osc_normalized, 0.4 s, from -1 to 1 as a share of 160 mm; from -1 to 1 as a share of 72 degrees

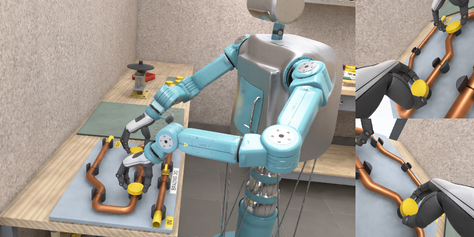R 543 -16 55, -1 -1 -100, 100 -4 -1, 42, tips 15 15 125, 24 73 126, 6 72 126. L 574 227 54, 0 -2 -100, -85 53 -1, 43, tips 15 -16 124, 24 -74 125, 6 -74 125. Base. Camera 697 1101 634, -24 -90 -37, -97 23 8

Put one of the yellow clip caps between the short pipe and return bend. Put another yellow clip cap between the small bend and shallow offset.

[0.004, 0.004, 0.012, 0.000, 0.000, 0.000, -0.01, -0.006, -0.027, 0.001, 0.002, 0.032, 0.002, -0.001, 0.036, 0.003, 0.003, -0.003, 0.012, 0.000, 0.000, 0.000, -0.03, 0.000, 0.025, 0.001, -0.003, -0.028, 0.002, 0.000, -0.028, 0.003, 0.000, 0.000, 0.000]
